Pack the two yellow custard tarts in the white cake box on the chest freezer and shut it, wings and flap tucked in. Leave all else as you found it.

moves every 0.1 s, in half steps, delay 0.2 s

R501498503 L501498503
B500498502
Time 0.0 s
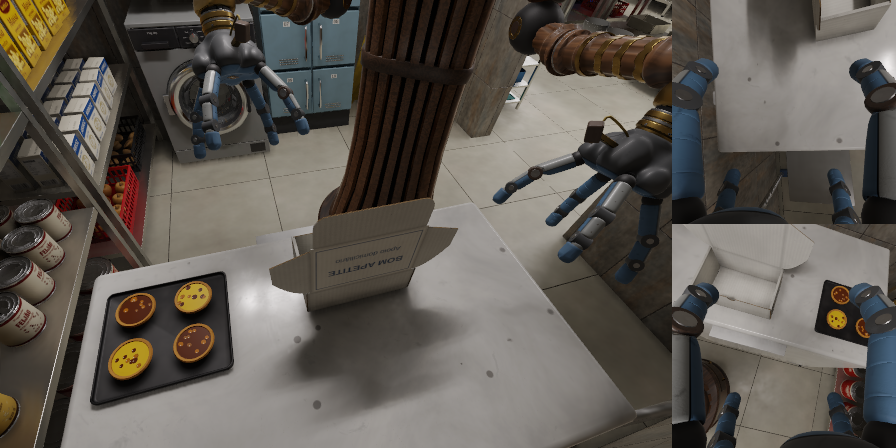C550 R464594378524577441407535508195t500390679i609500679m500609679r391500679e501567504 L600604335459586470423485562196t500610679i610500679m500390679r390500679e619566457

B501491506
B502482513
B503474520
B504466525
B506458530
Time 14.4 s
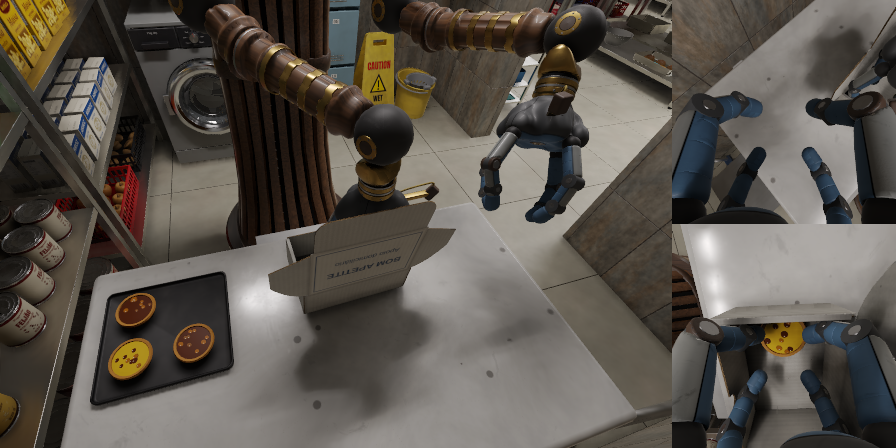C550 R523637345504600501453503412071t500455678i544500678m501546678r454499678e444547414 L582600345478574437409461487079t500550679i549500678m500451678r451500678e537564474

Rm499499500
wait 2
Ri501500500
hold
R494486503499498502500
R485462503499494502500i501500500
R475438504499492502500t500498500i502500500m500501500r498500500
R465424510500494504500i501500500m500502500
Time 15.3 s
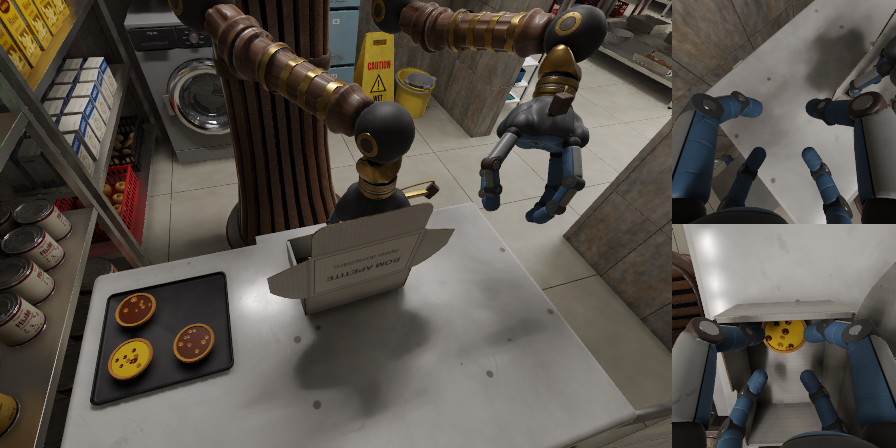C550 R521632345503600501455502411071t500455678i546500679m500546678r455499678e443548415 L582600345478574437409461487079t500550679i549500678m500451678r451500678e537564474

R448432508499498506500t500494501i505500500m500506501r494501501
R423458499t500492501i507500500m500508501r492501501
R404480488501500503500m500507500
R398494483i504500500
R396498482r498500500
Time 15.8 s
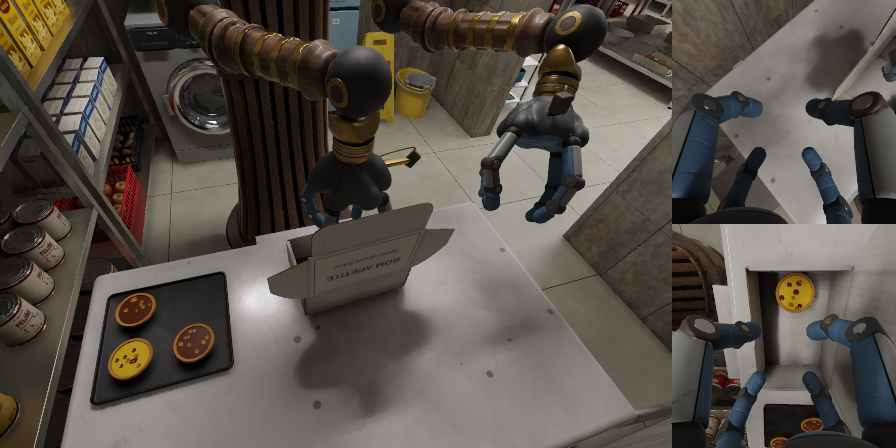C550 R505619345501600499457500410087t500447679i553500679m500553679r447500679e433555421 L582600345478574437409461487079t500550679i549500678m500451678r451500678e537564474

R396500482
R397498480
R401498477
R402500471e467504498
R403504465
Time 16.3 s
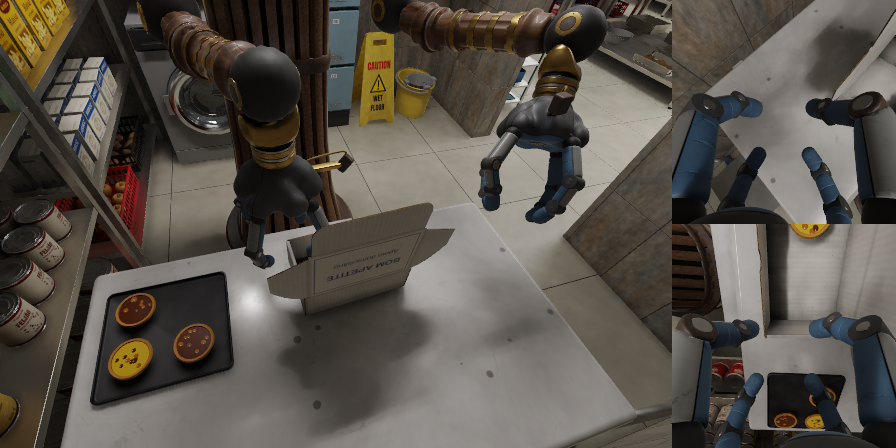C550 R475619338501600500457500410089t500446679i555500679m500555679r446500679e422559427 L582600345478574437409461487079t500550679i549500678m500451678r451500678e538564474

R407504458
R412506452
R417506443
R423508437
R426508432499500502500
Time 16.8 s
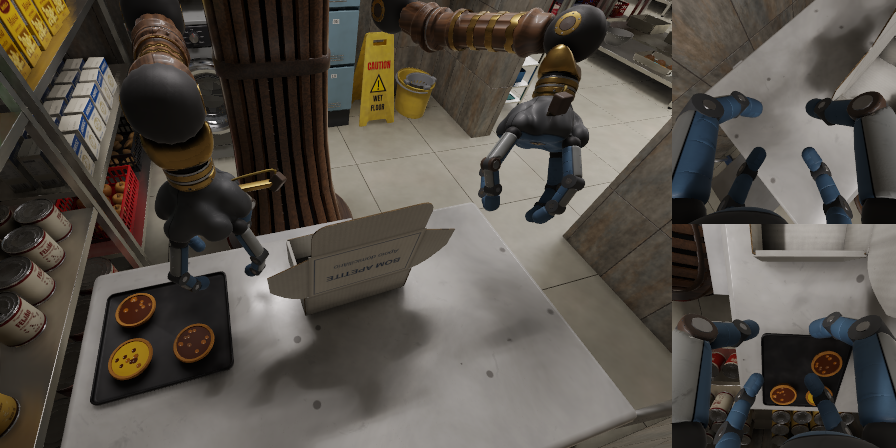C550 R451621325500600500457501410089t500446679i555500679m500555679r445500679e415558424 L582600345478574437409462487079t500550679i549500678m500451678r451500678e538564474

R429510429
R432510428
R430510427
R435510432
R440508439
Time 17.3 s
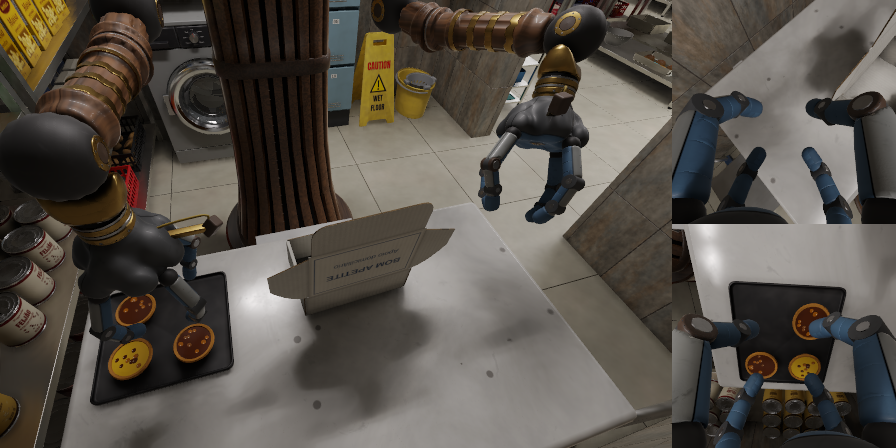C550 R434625306500600501457501410089t500446679i555500679m500555679r445500679e411551408 L582600345478574437409462487079t500550679i549500678m500451678r451500678e537564474

R450506450
R460504460
R475502475
R490498490
hold
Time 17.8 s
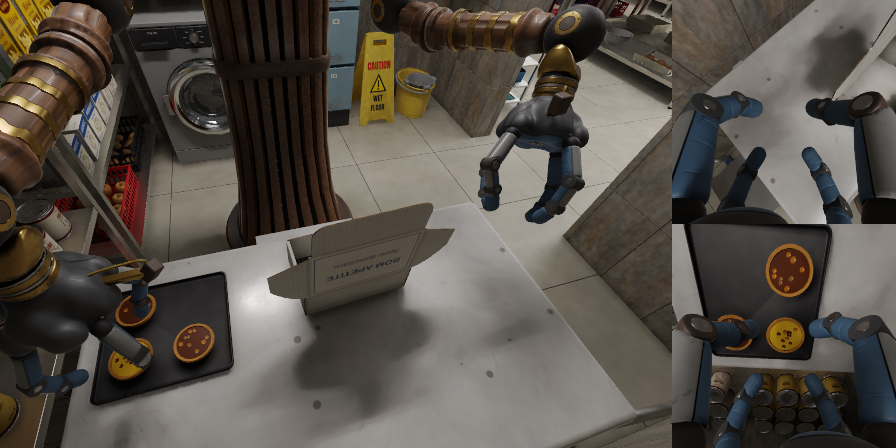C550 R421627293500600501457501410089t500446679i555500679m500555679r445500679e408543396 L581600345478574437409462487079t500550679i549500678m500451678r451500678e537564474

hold
hold
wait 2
R501498503
hold
hold
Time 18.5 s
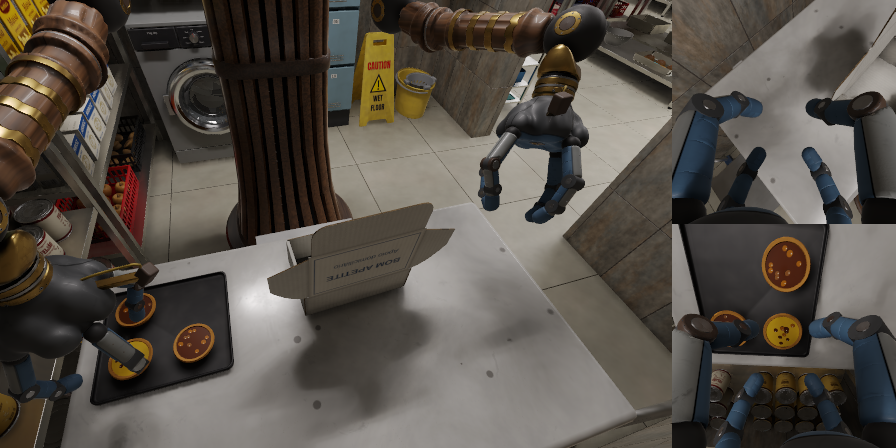C550 R421627293500600500457500410089t500446679i555500679m500555679r445500679e408543396 L581600345478574437409462487079t500550679i549500678m500451678r451500678e537564474

hold
R506522506t500505500i495500500m500495500r505500500
R510548510t500506500
R508556511t500506500i495500500r505500500
R503550506t500501500i499500500m500499500r501500500
R501542503t500504499i495500499m500495499r506500499
R500532504t500501500i498500500m500498500r502500500
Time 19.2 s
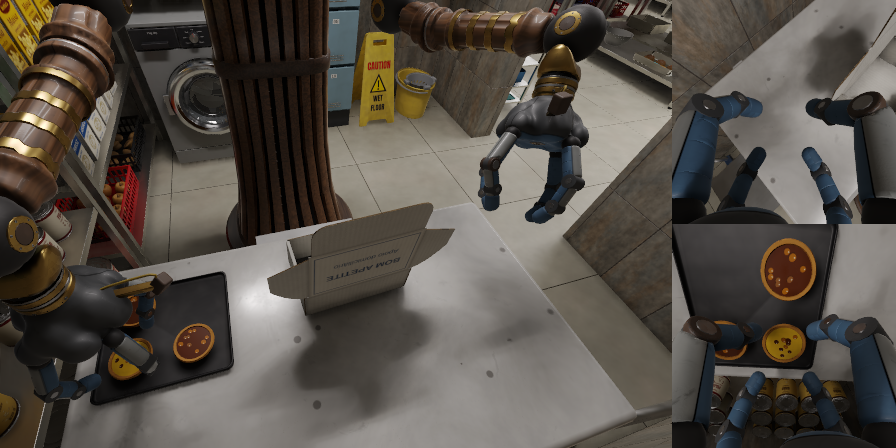C550 R423637294500600500457500410079t500452679i550500679m500550679r450500679e410541395 L581600345478574437409462487079t500550679i549500678m500451678r451500678e537564474

R498516504t500502500i498500500m500498500r502500500
Rt500499500
hold
R501498503t500503500i498500500m500498500r503500500
Rt500509500i492500500m500493500r508500500
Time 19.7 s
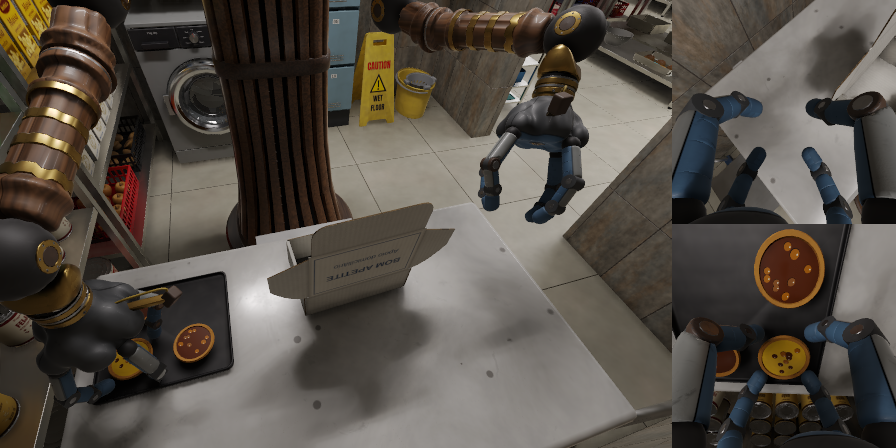C550 R423643294500600500457500410075t500453679i547500679m500548678r453500679e410540393 L581600345478574437409462487079t500550679i549500678m500451678r451500678e537564474

Rt500512500i489500500m500489500r512500500
Rt500505500i490500500m500489500r505500500
Rt500501499i499500499m500499499r502500499
Rt500504498i495500497m500495497r507500497
Rt500505498
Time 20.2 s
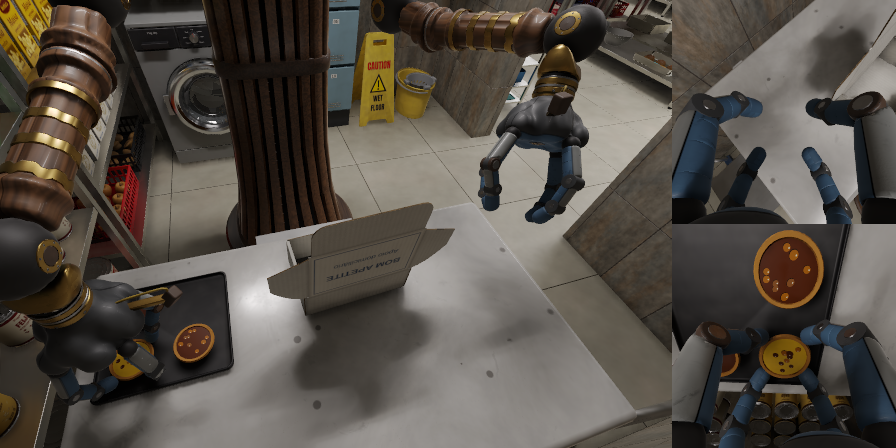C550 R423643294500600500457500410063t500460679i541500680m500542680r458500680e410540393 L581600345478574437409462487079t500550679i549500678m500451678r451500678e537564474

hold
hold
R498480504
R498460504
R500442504500502500500
R503430506
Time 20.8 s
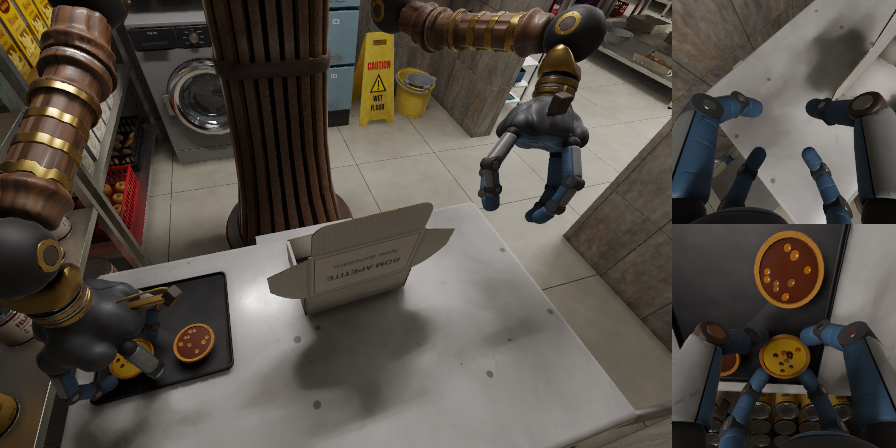C550 R423639294500600500457500410062t500461679i541500678m500542678r459500679e410542395 L581600345478574437409462487079t500550679i549500678m500451678r451500678e537564474

R515426518
R531434535
R549456556
R562474570e510532549
R567486578
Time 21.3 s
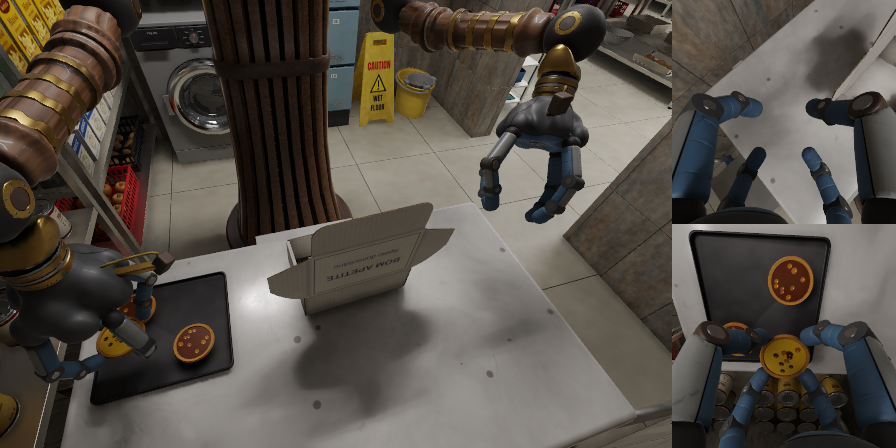C550 R427623299500600499456499410061t500461679i541500678m500542678r460500679e411549405 L581600345478574437409462487079t500550679i549500678m500451678r451500678e537564474

R569490579501500498500
R570492577
R570492575
R572492572
R576494569
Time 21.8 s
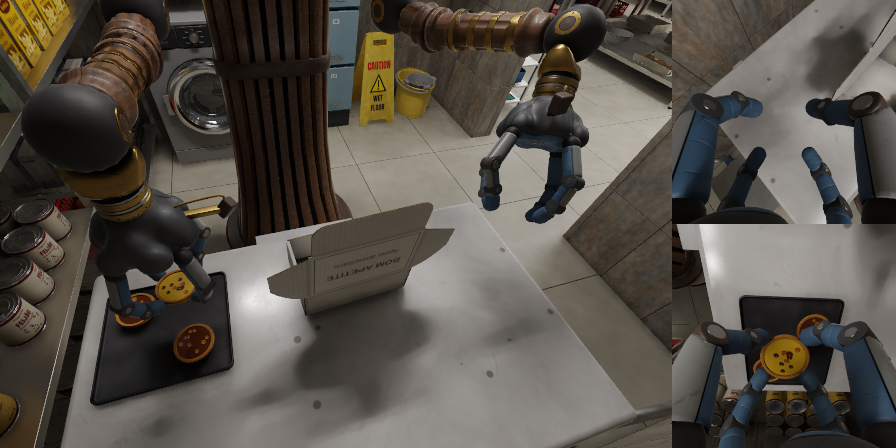C550 R448619321500600499456499410061t500461679i541500678m500542678r460500679e414557421 L582600345478574437409462487079t500550679i549500678m500451678r451500678e538564474

R581496560
R585496553
R590498545
R592500537
R595502527
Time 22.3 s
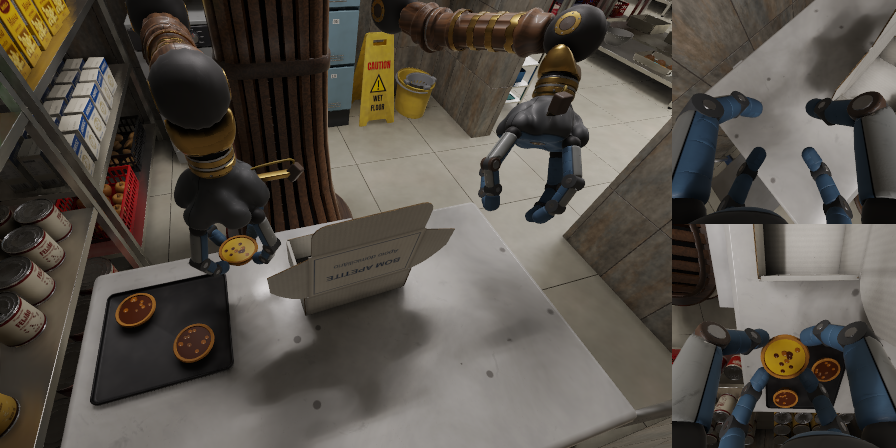C550 R468618336500600499456499410061t500461679i540500678m500542678r460500679e419560427 L582600345478574437409462487079t500550679i549500678m500451678r451500678e538564474

R595504522
R588502519
R578502516
R562502511
R543500510
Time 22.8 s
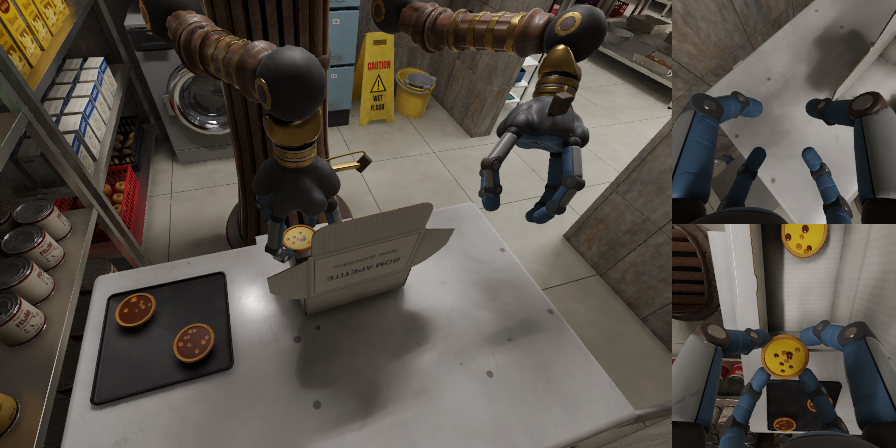C550 R494619342500600500456500410061t500462679i540500678m500542678r460500679e429556422 L582600345478574437409462487079t500550679i549500678m500451678r451500678e538564474

R521498507
hold
R497498501
hold
hold
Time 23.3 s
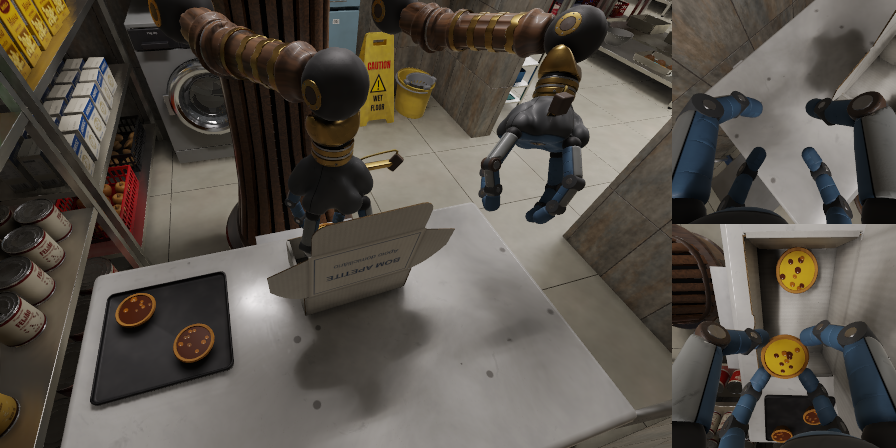C550 R503620344500600500456500410060t500462679i540500678m500542678r460500679e432555421 L582600345478574437409462487079t500550679i549500678m500451678r451500678e537564474

hold
hold
R495498502
hold
hold
hold
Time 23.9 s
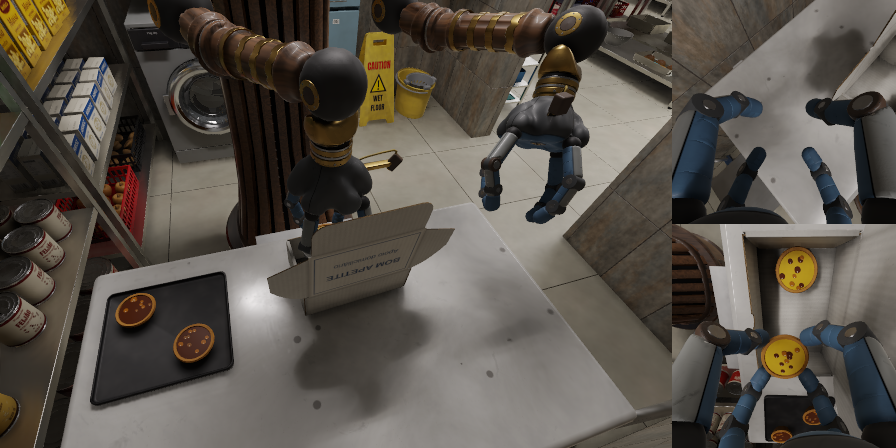C550 R502620343500600500456500410060t500462679i540500678m500542678r460500679e432555421 L582600345478574437409461487079t500550679i549500678m500451678r451500678e538564474

R506516489
R514536478500498500500
R513548480
R507552488
R501554494500500500500
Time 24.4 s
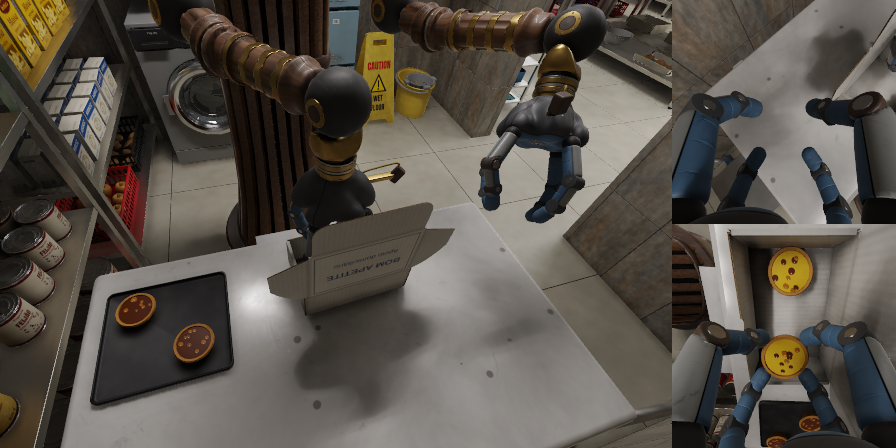C550 R505629340500600500457500410060t500462679i540500678m500542678r461500679e434552417 L582600345478574437409462487079t500550679i549500678m500451678r451500678e538564474

R496552498
R497542501
R498532499
R498524499
R497520501t500502499i497500499m499497499r504501498
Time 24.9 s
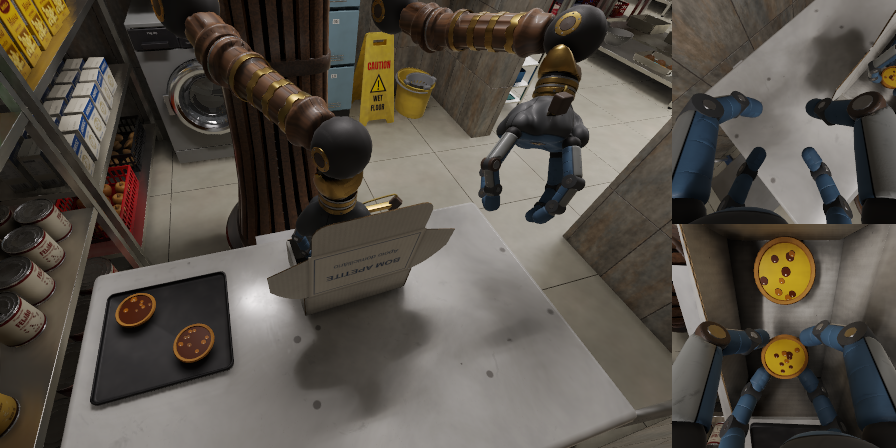C550 R505640339499600501457500410060t500462679i540500678m500542678r461500679e437550415 L582600345478574437409462487079t500550679i549500678m500451678r451500678e537564474

R498510504498500499500t500501500i499500500m500499500r501500500
Rt500499500i501500500m500501500r499500500
R496498503t500498500m500501500r499500500
Rt500498500i502500500m500502500r498500500
Rt500497500i503500500m500503500r497500500
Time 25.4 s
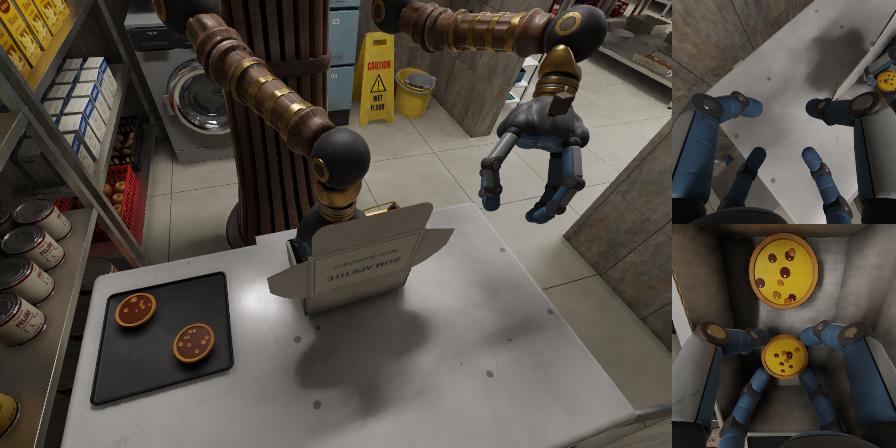C550 R505643339500600500457500410063t500460679i541500678m500543678r459500679e437550415 L582600345478574437409461487079t500550679i549500678m500451678r451500678e537564474

Rt500494500i505500500m500505500r495500500
hold
Rm500502500r497500500
hold
R497496501t500499500
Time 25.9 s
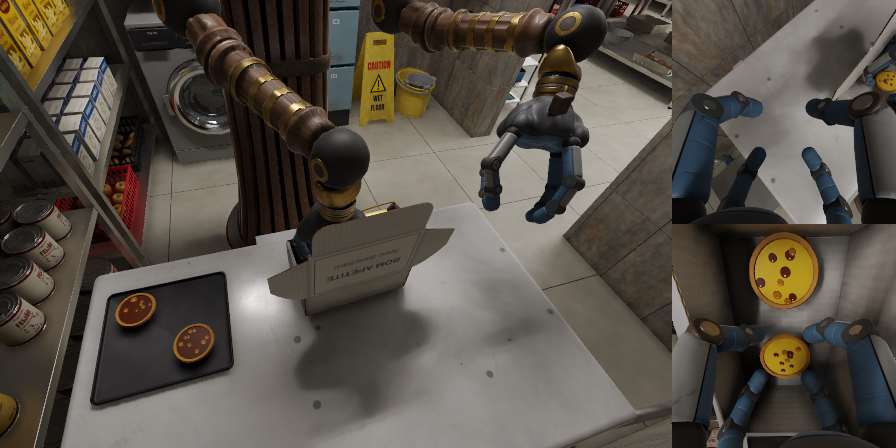C550 R505643339500600500457500410074t500454679i546500678m500547678r454500679e437550415 L582600345478574437409461487079t500550679i549500678m500451678r451500678e537564474

R497490501
R497482501
R498468504i501500501
R497458505e491500495
R495470504m500499500
R496490503
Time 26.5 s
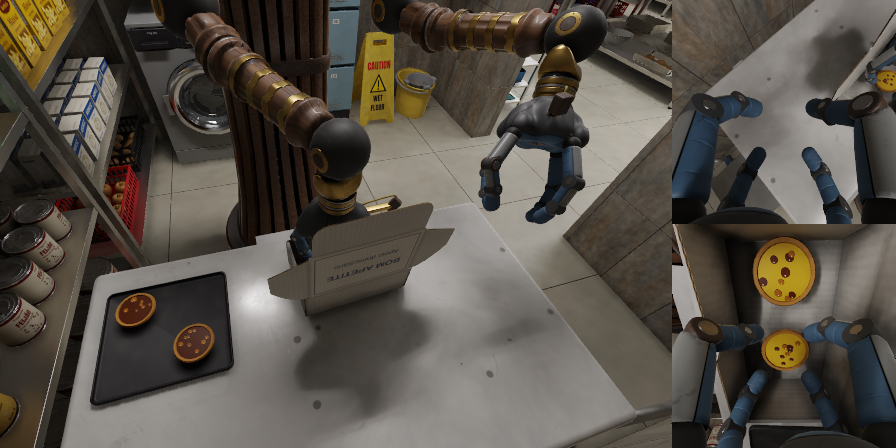C550 R505636339500600500457500410075t500453679i547500679m500547678r454500679e435551416 L582600345478574437409461487079t500550679i549500678m500451678r451500678e538564474

hold
hold
R510476508 L509498512
R524452515500498500500t500497500i502500500m500503501r497500500 L519496524500498500500
R546448525t500494500i505500500m500506501r494500500 L527496533500496500500
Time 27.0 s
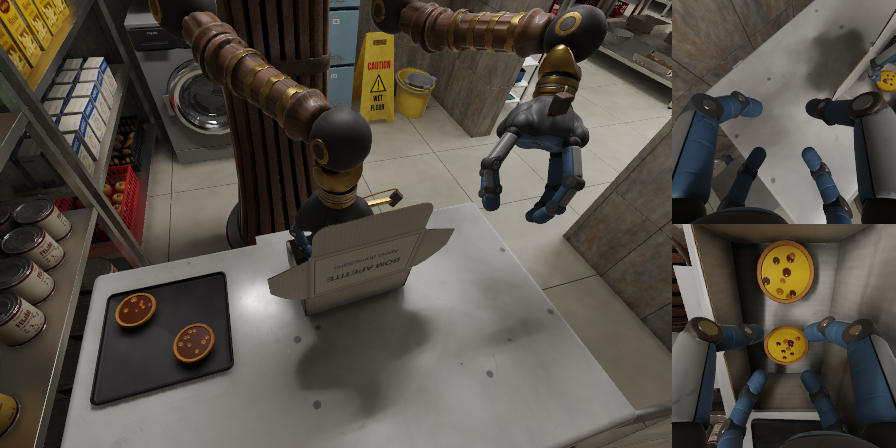C550 R507633340500600500457500410074t500453679i547500679m500547678r454500679e435551416 L583600346478574437409462486079t500550679i549500678m500451678r451500678e538564474

R564458533 L533496539500496500500
R578468536 L535496540500496500500
R584478537 L533498536501496498500
R587488532 L527498531501496498500
R583502527 L519498524
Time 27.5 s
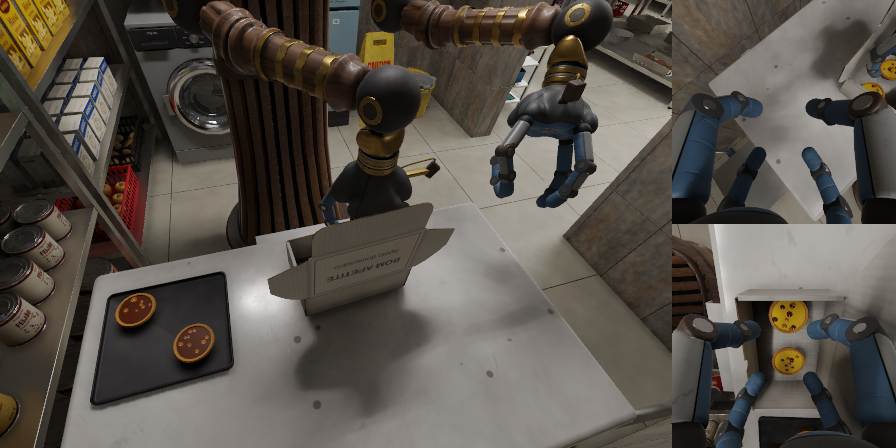C550 R524624348499600500458499409085t500447679i552500679m500552679r448500679e445547415 L592599355480574436409462483079t500550679i549500678m500451678r451500678e537565477

R567518519 L508496514
R548534513
R524546506
R507550499
R501542498
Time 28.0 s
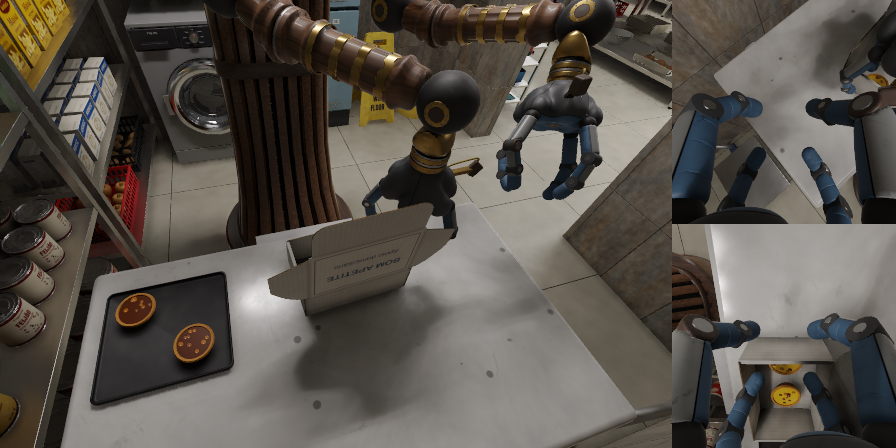C550 R541631352499600500458500409085t500447679i552500679m500552679r448500679e459538412 L595599358481575436409462482079t500550679i549500678m500451678r451500678e537565478

R502530501
R501522503
R501518503
R498518504
R496516503t500503500i496500500m500499500r503500500
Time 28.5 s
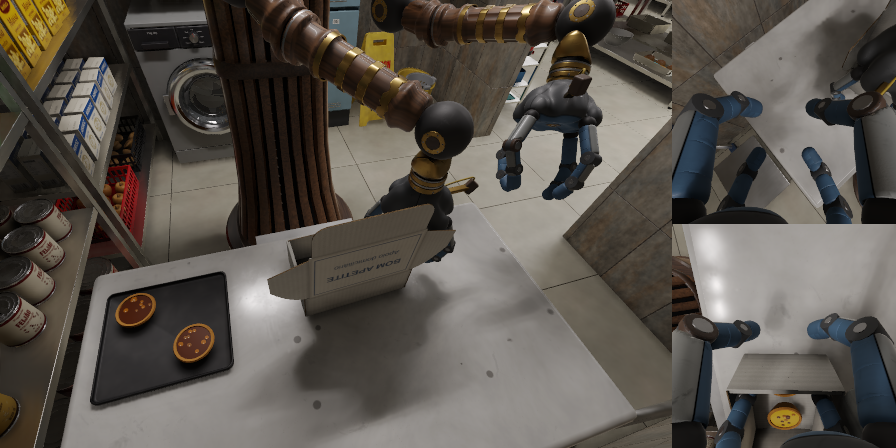C550 R543640352499600500458500409085t500447679i552500679m500552679r448500679e464534410 L595599358481575436409462482079t500550679i549500678m500451678r451500678e537565478

R493508501t500501500i496500499m500497499
R487500499t500504499i493500498m501492498r506499498
R481498497t500504499i493500498m501492498r506499498
R480498496t500504499m500494499
R477498496t500503500m499496500r504500500
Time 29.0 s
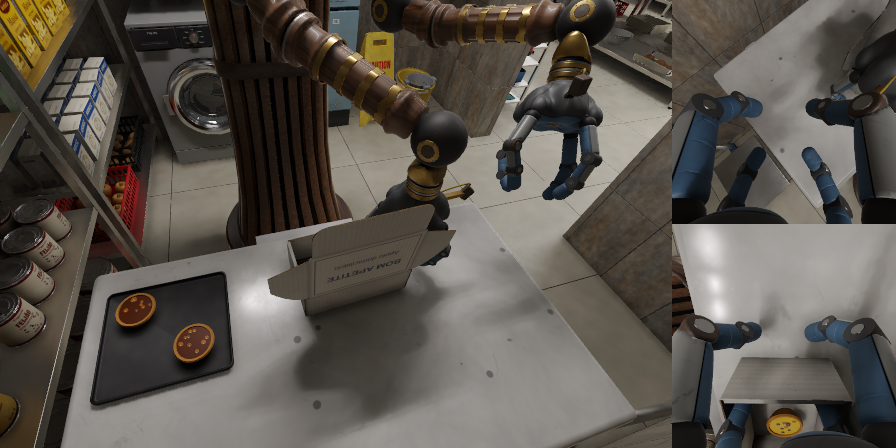C550 R541643351500600500458500409075t500451678i546500678m501546678r453500677e463535410 L595599358481575436409462482079t500550679i549500678m500451678r451500678e537565478

R477498496t500499501i504500502m499504502r497501502
Rm499505502r496501502
Ri504500501m499505501r495501502
Rm499503500r497501501 L499498502
Rm500501500
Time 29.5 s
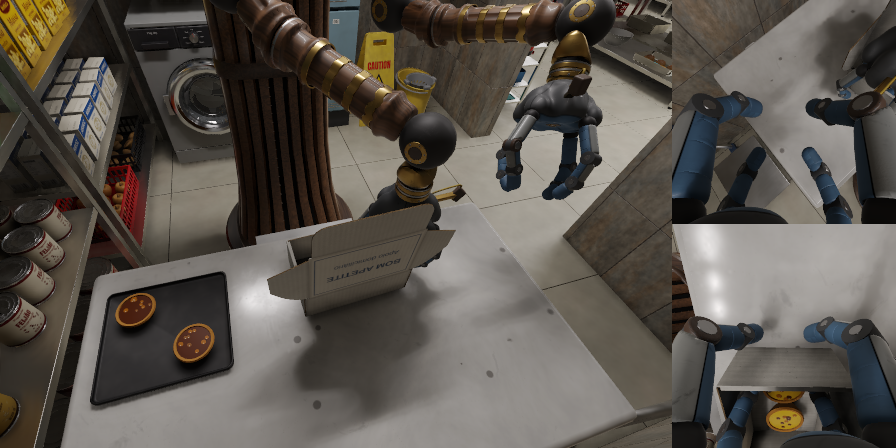C550 R537643350500600500458500409077t500452679i547500679m500548679r452500679e460537411 L595599358481575436409462482079t500550679i549500678m500451678r451500678e538565478

Rm500499500
Ri499500500r502500500
R505496503501502498500t500501500i500501500r501500499
R513492505i500501500r501500499
R511474504498502499500i501500500
R504454505i500499500
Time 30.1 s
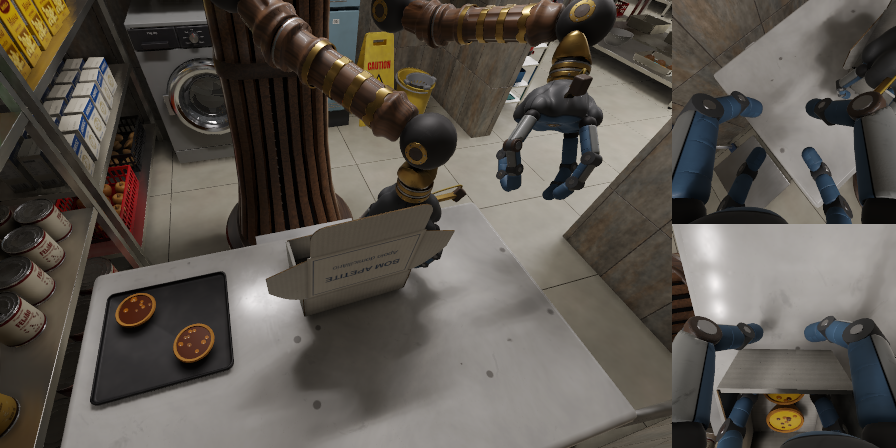C550 R539642350500600501457501410076t500452679i548500679m500548679r452500679e461536410 L595599358481575436409462482079t500550679i549500678m500451678r451500678e538565478

R494436506
R485426510t500498500i502500500m500502500r498500500
R469416506
R453410502t500498500e456522501 L494500503
R437414495 L482510508501498503500
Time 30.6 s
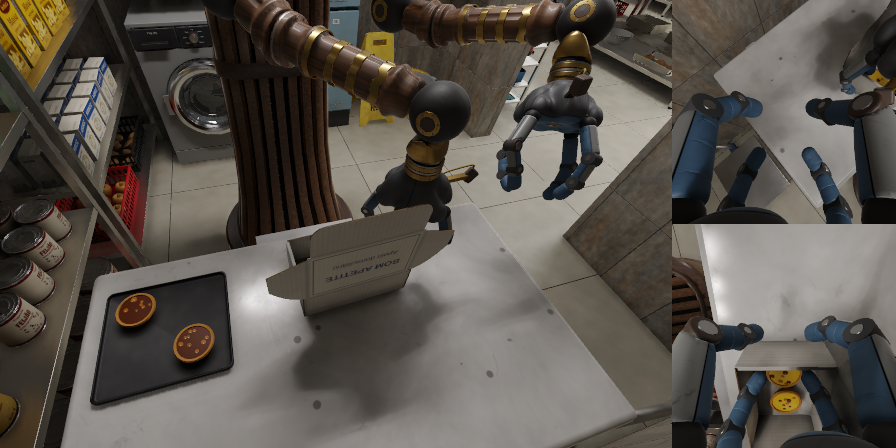C550 R538627351501600499456500410078t500452679i549500679m500549679r451500679e453543414 L595599358481575436409462482079t500550679i549500678m500451678r451500678e538565478

R428420490498500499500 L464520516503496506500
R429418484492500498500 L446530523506496510500
R436414479484500496500 L434538528508496514500
R445410476478500495500 L425546532507496516500
R451408473473500494500 L422550535509496516500
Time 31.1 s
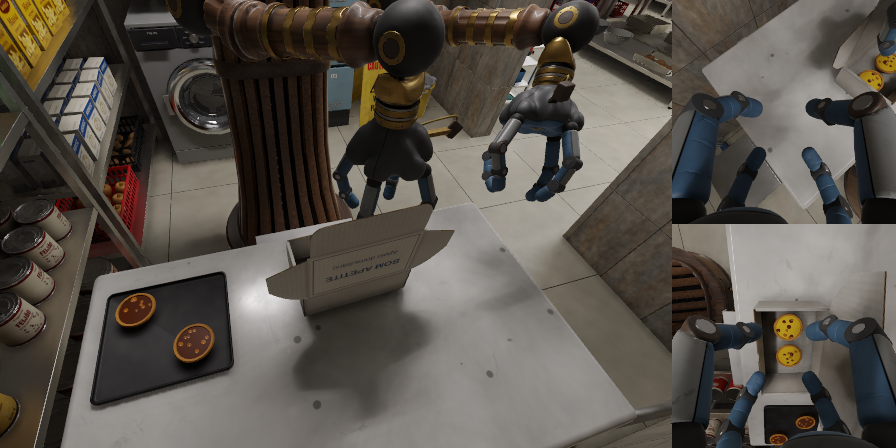C550 R521602348504600492456495410080t500450679i550500679m500550679r450500679e438552419 L584606363477576439413456478079t500550679i549500678m500451678r451500678e533566485

R457406465472500494500 L419552535509494516500
R467412457473500492500 L419550531509494516500
R495428438477500492500 L417550523508496514500
R520446422484500496500 L416550508506498510500
R534458418488500498500 L423544494
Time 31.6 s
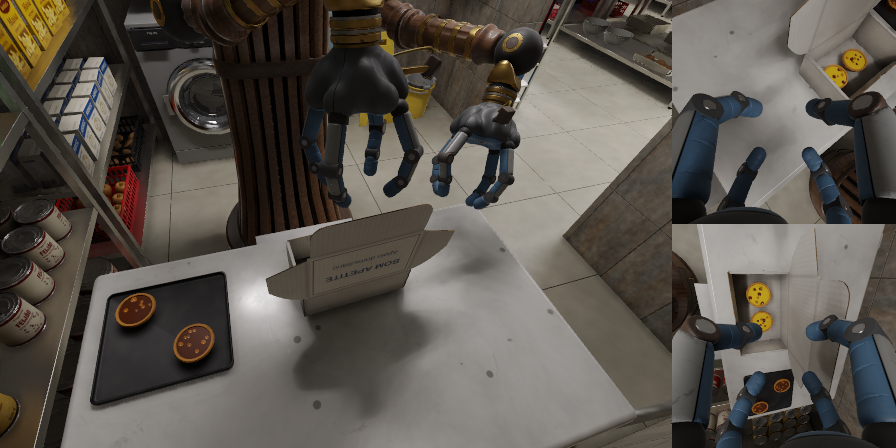C550 R512580338511595470455478413080t500450679i550500679m500550679r450500679e433554420 L565619371470577443421447470079t500550679i549500678m500451678r451500678e525567496

R534466425490500497500 L432538483501500503500
R527472442490500497500 L445528484
R518478460493500496500 L457518490
R508486482 L474508497
hold
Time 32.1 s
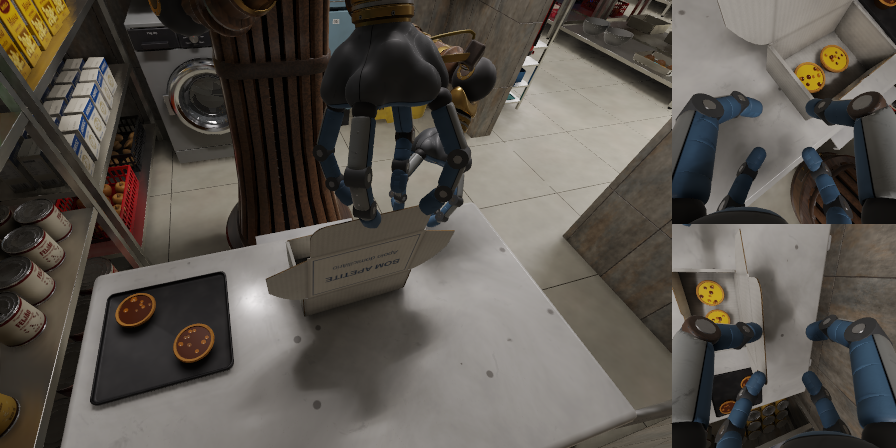C550 R521570317514591461455471416080t500450679i550500679m500550679r450500679e439546409 L546630367467577445423444468079t500550679i549500678m500451678r451500678e522567500

R496498503498500499500
hold
hold
hold
R502508483494502499500 L495510497
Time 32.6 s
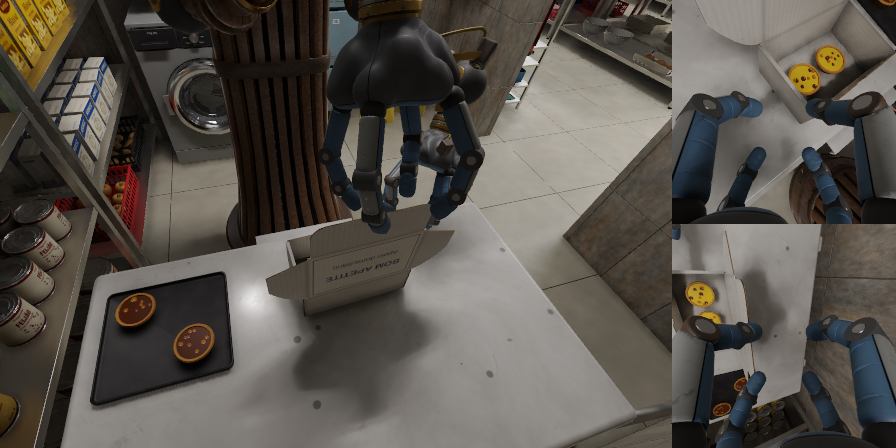C550 R521569316514591460454470416080t500450679i550500679m500550679r450500679e439545408 L545631367467577445423444468079t500550679i549500678m500451678r451500678e522567500

R508520465488502498500 L490522492498502499500
R505532471480500498500 L489524492
R499534490475500500500 L492516493
R489520524474500497500 L494506499
R482502549476500494500
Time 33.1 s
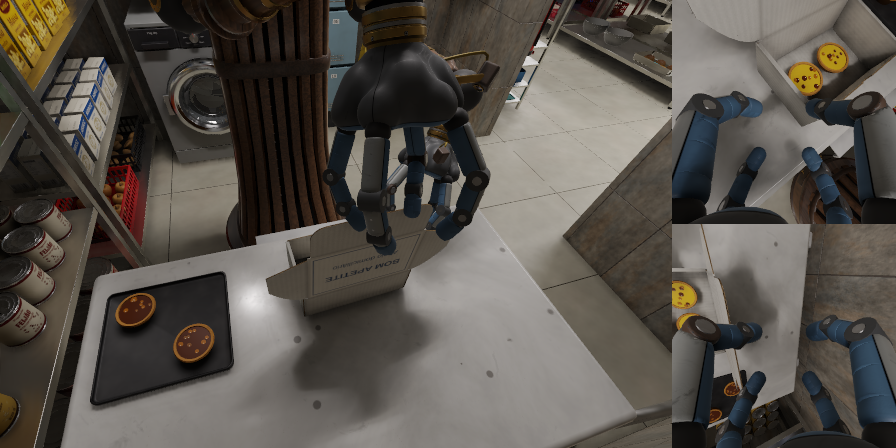C550 R523575310514586451454462420080t500450679i550500679m500550679r450500679e438548411 L543635366467576445423444469079t500550679i549500678m500451678r451500678e523567498

R477496558479500493500 L496498503501500498500
R479496555481498494500
R482500549481498494500r500499500 L498500499
R485502544481500494500
R488506534481500494500
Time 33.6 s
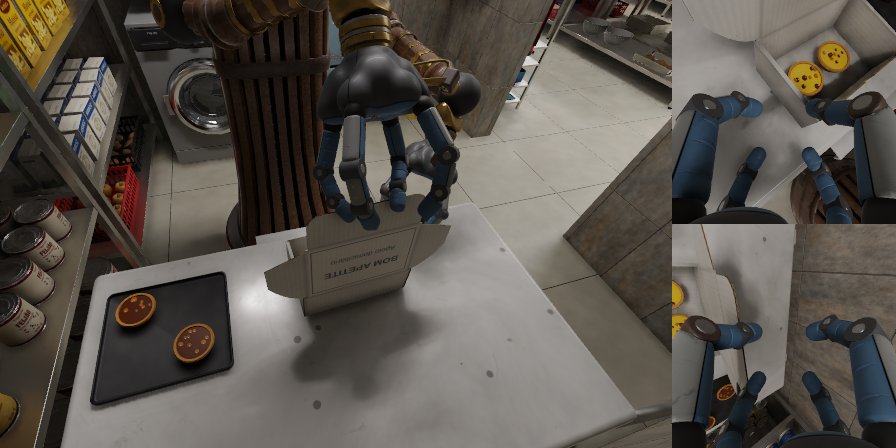C550 R519575322519574435452449428080t500450679i550500679m500550679r450500679e428559431 L543636366467577445423444469079t500550679i549500678m500451678r451500678e523567498

R491510525481500494500
R492516518482500492500
R493522512481500494500t500498501r499498501 Lt500500501
R493528512481500494500t500496501r498497501
R490532518482498495500
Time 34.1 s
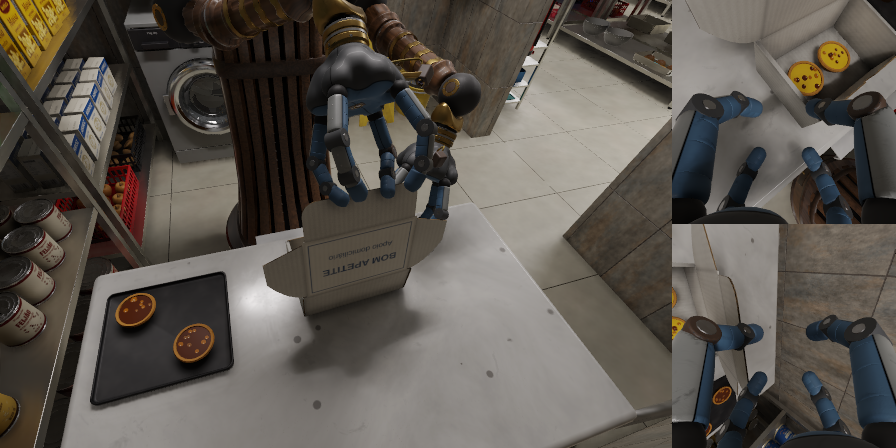C550 R516576329523559423448440439078t500453678i550500679m500550679r452502678e422564445 L543636366467577445423444469079t500550679i549500678m500451678r451500678e523567498

R489532524483498493500t500496501r498497501
R488532530485500494500r497498501
R489534528489500496500t500498501
R492538523
R494540511502500496500
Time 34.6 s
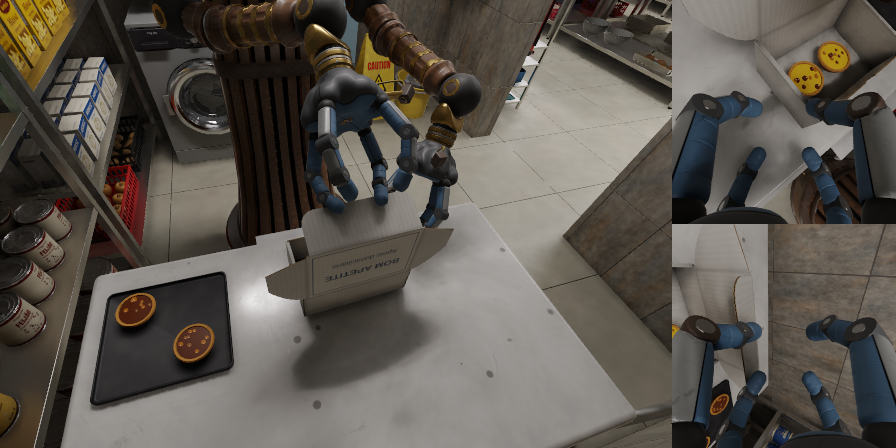C550 R515583334526548416446435446081t500449679i550500679m500550679r450500679e415566458 L543636365467576445423444469080t500550679i549500678m500451678r451500678e523567498

R497542501506500497500t500499500 Lt500500499
R499540493506500497500r501501500
R498536495505498498500r501501499 L499498502
R487510511504496500500 L503484506
R475484529505492503500 L509466509
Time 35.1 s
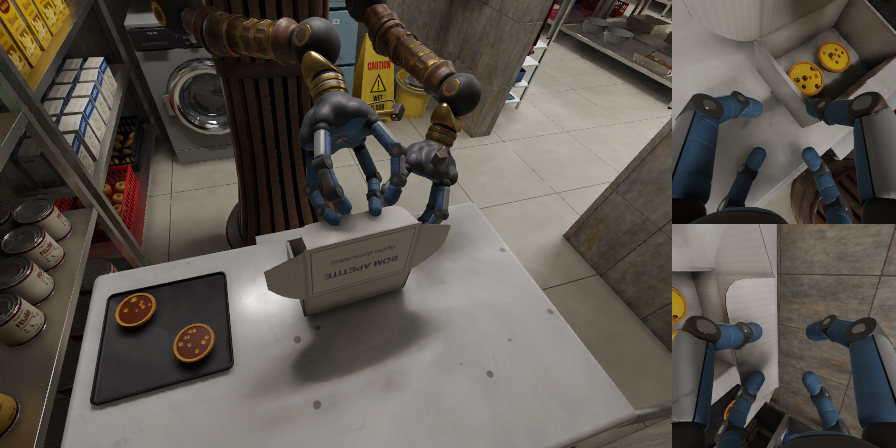C550 R514594335528549418444439444080t500450679i550500679m500550679r449499679e415567460 L543636365467577445423444469080t500550679i549500678m500451678r451500678e523567498

R458462531507488504500 L520454502497500496500
R443452521509484505500 L531450490494500494500
R431448489511482506500 L541448475493500492500
R426450457511480506500t500501500 L548446462491498491500
R425460438508476507500 L550446459490498490500
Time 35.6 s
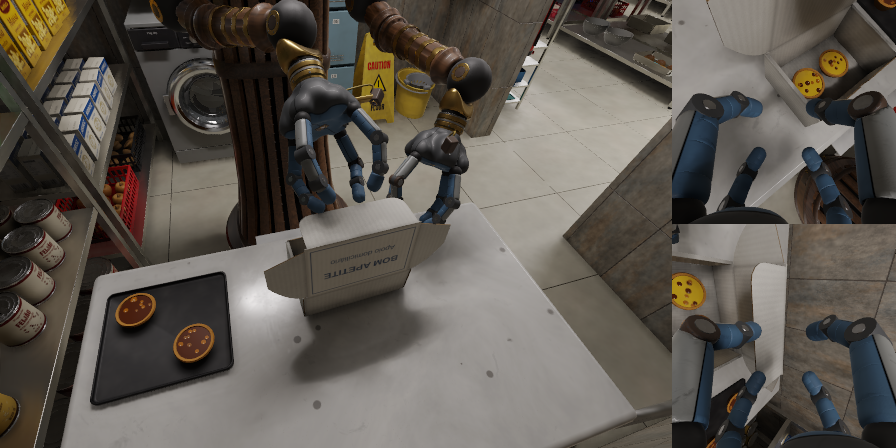C550 R504587341535556425453441435082t500449679i550500679m500550679r450500679e410567469 L549626365469576443421446471080t500550678i549500678m500451678r451500678e524567497

R425472429505474507500 L550446459489498487500
R433494422499474511500t500501500 L550444459489498487500
R442514418495474513500 L548444458489498487500
R448528417494474515500 L543450451487498486500
R449530415494474515500 L535454440485498485500
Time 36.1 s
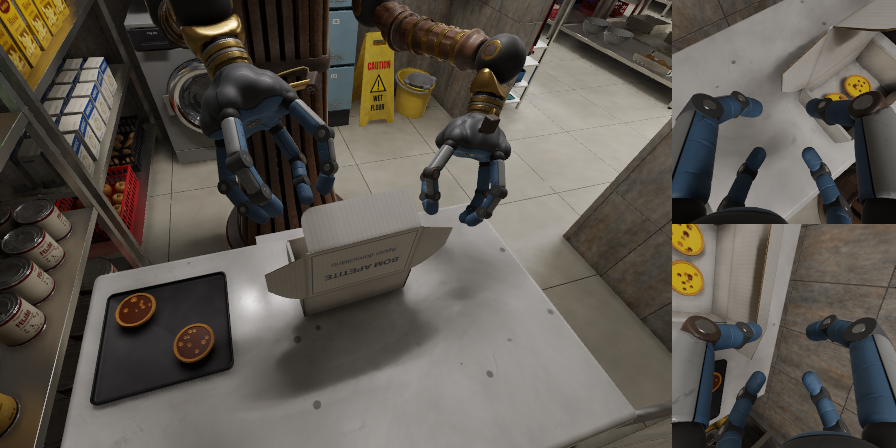C550 R485583320547562437477440423080t500450679i550500679m500550679r450500679e411567456 L565609351479573434415453475080t500550678i549500678m500451678r451500678e528567488

R451534414493474512500 L521464432486498483500
R458536418493476512500 L510472428486498483500
R480546437494482511500 L498480433489498487500
R505552457496488507500 L491488442492498493500
R520548477 L486492456
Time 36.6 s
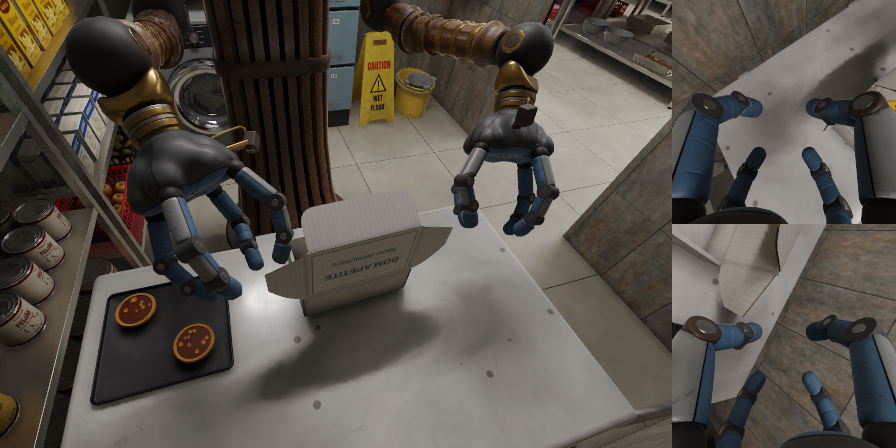C550 R474592299552565444500434424080t500450679i550500679m500550679r450500679e412563437 L571601334489567427410462478080t500550678i549500678m500451678r451500678e532565478

R524534490 L485496469
R516518500 L490498485498500499500
hold
hold
R500498504 L499498502
